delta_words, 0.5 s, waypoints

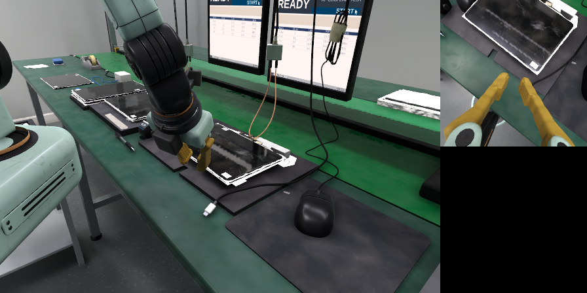R -44 242 433, 12 86 50, 88 14 -44, 20. Camera 1090, 0 45 89, 100 -1 0

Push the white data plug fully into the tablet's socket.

R right 33 down 34 near 35 tipaway 5 cw 5 tipright 2
